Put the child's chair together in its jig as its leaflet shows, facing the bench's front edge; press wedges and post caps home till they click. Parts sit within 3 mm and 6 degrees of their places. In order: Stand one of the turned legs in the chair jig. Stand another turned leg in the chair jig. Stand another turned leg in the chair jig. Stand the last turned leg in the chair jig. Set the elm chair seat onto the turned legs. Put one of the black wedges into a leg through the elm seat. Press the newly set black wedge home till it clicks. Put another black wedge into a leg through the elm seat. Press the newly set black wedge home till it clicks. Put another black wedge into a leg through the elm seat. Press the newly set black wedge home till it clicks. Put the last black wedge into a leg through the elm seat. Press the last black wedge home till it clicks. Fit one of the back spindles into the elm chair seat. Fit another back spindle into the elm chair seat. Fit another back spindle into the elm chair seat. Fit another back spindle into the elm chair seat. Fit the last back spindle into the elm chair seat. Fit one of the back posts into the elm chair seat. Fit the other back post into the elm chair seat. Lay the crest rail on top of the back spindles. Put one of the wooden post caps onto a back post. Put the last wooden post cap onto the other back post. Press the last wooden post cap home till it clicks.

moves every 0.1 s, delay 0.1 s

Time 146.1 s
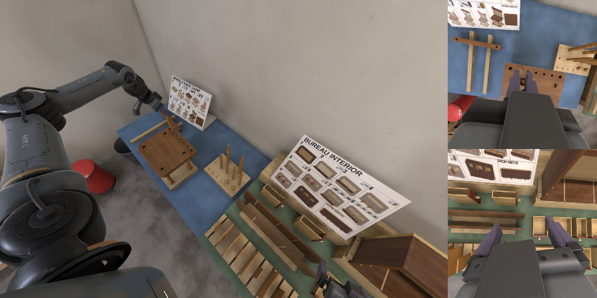C557 R595656231545580540581483444094e515654152 L426653407527593526570500428014e386571319 E546557

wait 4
L500501500
L499503499
L499505499
L500506500
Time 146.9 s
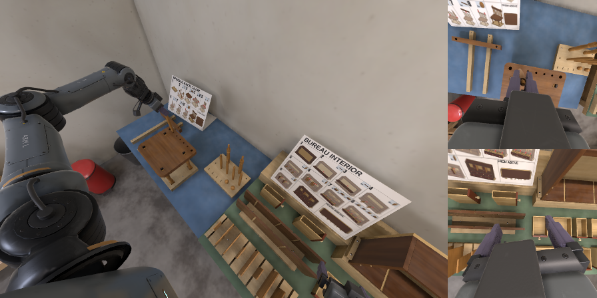C557 R595656231545580540581483444094e515654152 L426654406527593526570500429014e386571319 E546557

L500506500
L500505500
L500505500
L500505500
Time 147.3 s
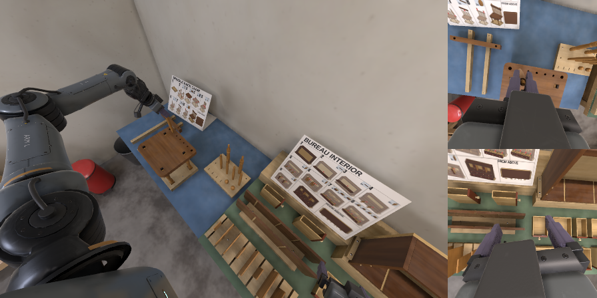C557 R595656231545580540581483444094e515654152 L426657406527593526570500428014e386572319 E546557

L500505500
L500505500
L500504500
hold
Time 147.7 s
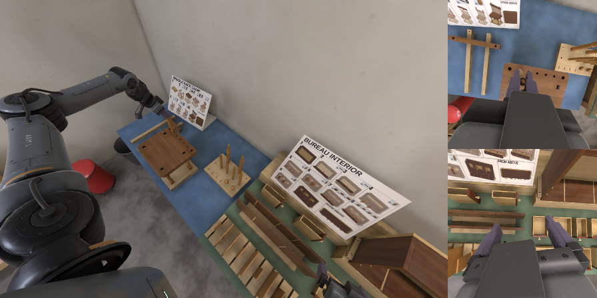C557 R595656231545580540581483444094e515654152 L426659406527593526570500428014e387572320 E546557

hold
L500500499
hold
hold
hold
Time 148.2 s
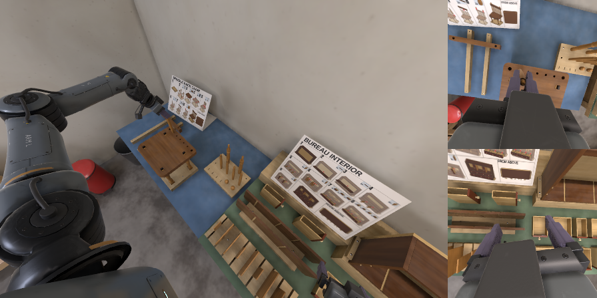C557 R595656231545580540581483444094e515654152 L426659406527593526570500428014e386572320 E546557

L500500500500500500516
hold
hold
hold
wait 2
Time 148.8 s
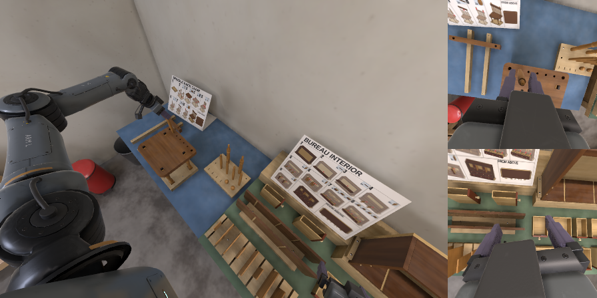C557 R595656231545580540581483444094e515654152 L426659406527593526570500428030e386572320 E546557

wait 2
L493493494
L486485486
L484478478
L492477472
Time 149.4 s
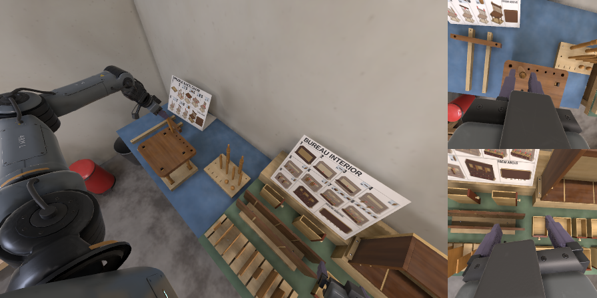C557 R595656231545580540581483444094e515654152 L423655403527593527570500429030e383570316 E546557

L515487468
L538499465
L549504463
L550504463
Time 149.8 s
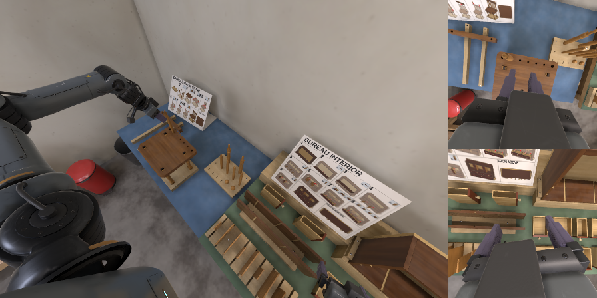C557 R595656231545580540581483444094e515654152 L429650390526593527570501429030e376564308 E546557

L550505465
L551507466
L551513468
L551519471
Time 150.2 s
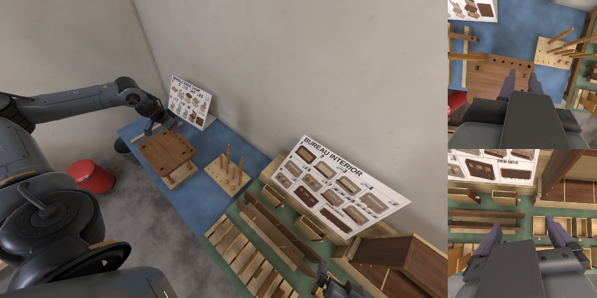C557 R595656231545580540581483444094e515654152 L451652374527593527570501429030e378566311 E546557

L550526477
L548532484
L544539491
L541544496
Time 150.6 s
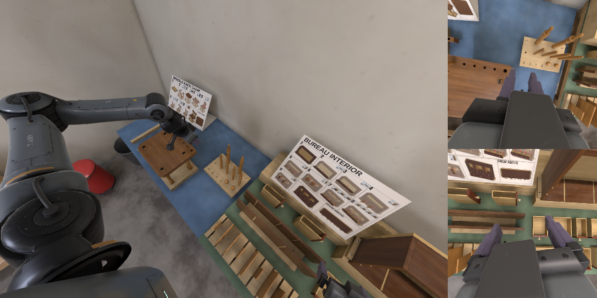C557 R595656231545580540581483444094e515654152 L473663364527593526570500429030e389574321 E546557

L538548500e539527520
L536549503e540525517
L533546505e538527512
L527545505
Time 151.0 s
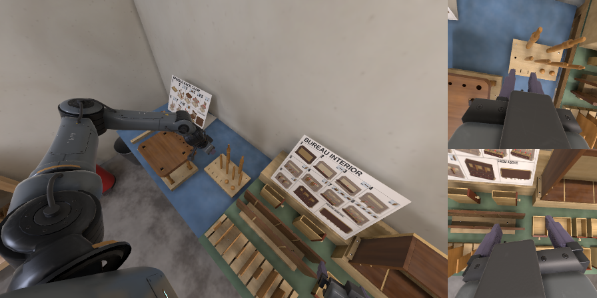C557 R595656231545580539581482444094e515654152 L491684363527593526570500429030e406586330 E546557

L519540507
L513533508
L508526508
L505520506
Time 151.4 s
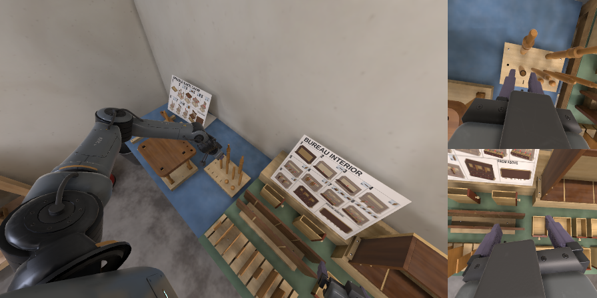C557 R595656231545580540581482444094e515654152 L500701366527593526570500429030e419597332 E546557

L502511504
hold
hold
hold
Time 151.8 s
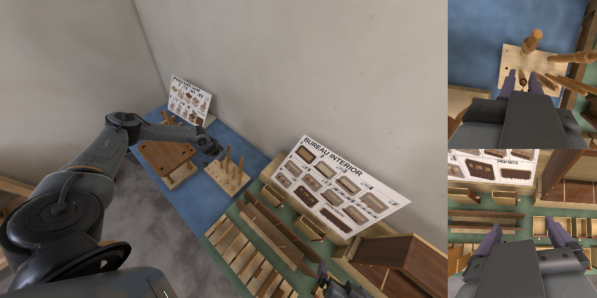C557 R595656231545580540581483444094e515654152 L502707368527593526570500428030e422600332 E546557

hold
L500500500500500500470
hold
hold
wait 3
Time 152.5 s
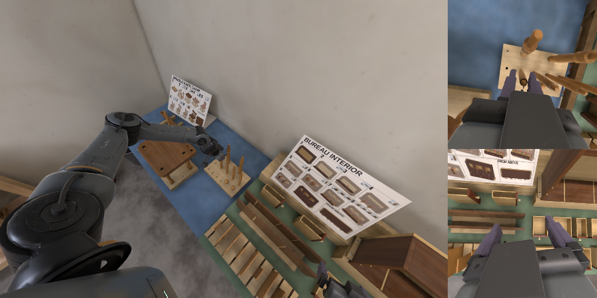C557 R595656231545580540581483444094e515654152 L501707368527593526570500428020e422600332 E546557

hold
hold
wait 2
L500486500
L499471500
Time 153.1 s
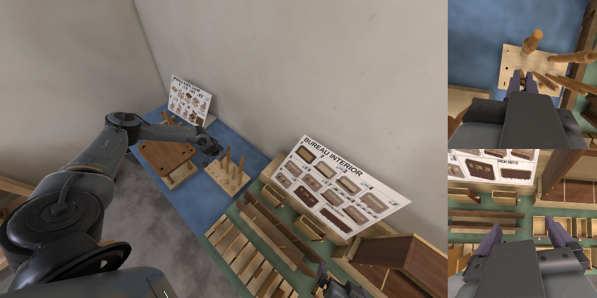C557 R595656231545580540581483444094e515654152 L501706367527593526570500428014e422600332 E546557

L493457499e482477502
L486448496e474472500
L481444494e470471497
L479443494e470473494
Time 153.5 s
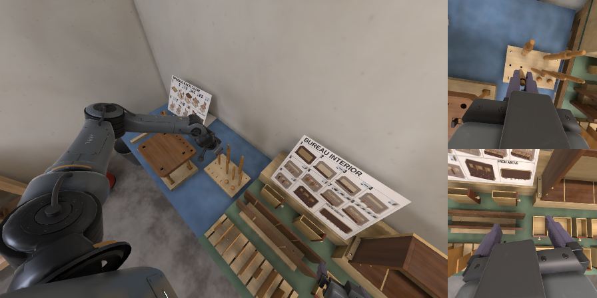C557 R595657231545580540581483444094e515654152 L497686366527593527570500428014e414591333 E546557

L480442494e471474492
L478443496e472476490
L471448503e471477487
L462457512
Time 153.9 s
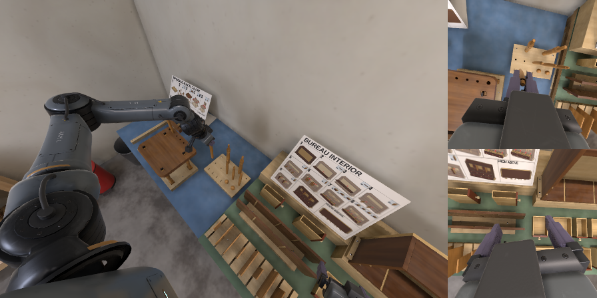C557 R595657231545580540581483444094e514654152 L488661364527592527570500428014e401580329 E546557

L455472522
L450487530
L449494535
L449496536
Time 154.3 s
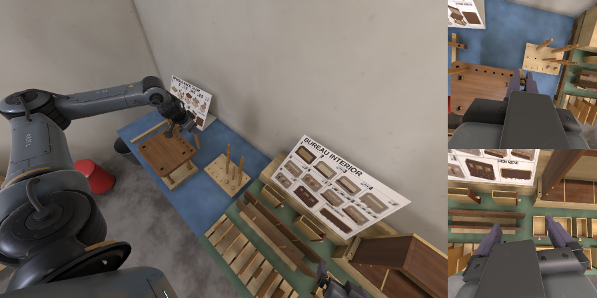C557 R595657231545580540581483444094e514654152 L467651375527593526570500428014e388572321 E546557

L449496536
L449497535
L453499533
L459502529
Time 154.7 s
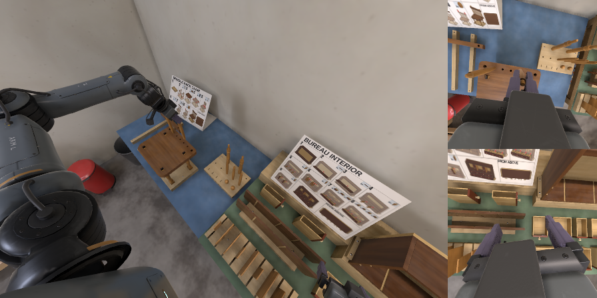C557 R595657231545580540581483444094e515654152 L445649390527593526570500428014e382569316 E546557

L471507522
L483510515
L491510509
L495508505
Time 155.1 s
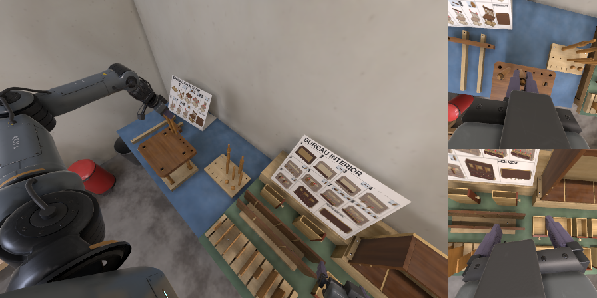C557 R595657231545580540581483444094e515654152 L434653399527593526570500428014e383569316 E546557

L497504503
hold
hold
hold
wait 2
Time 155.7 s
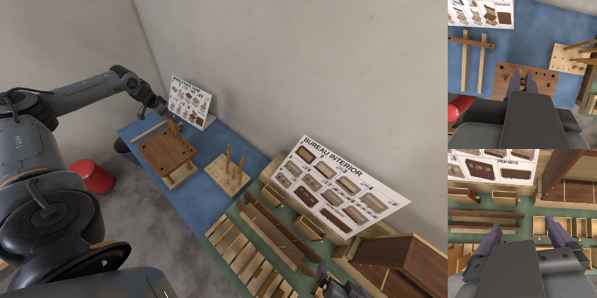C557 R595657231545580540581483444094e515654152 L433654400527593526570500428014e384570317 E546557

hold
L500501499
L499502499
L498504499
L499505500
L500505500
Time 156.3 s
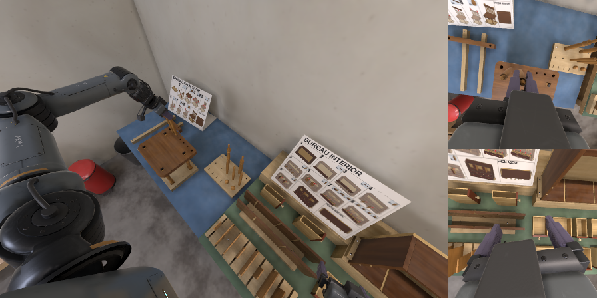C557 R595657231545580540581483444094e515654152 L432655400527593526570500428014e383570317 E546557

L500505500
L500506500
L500506500
L500505500
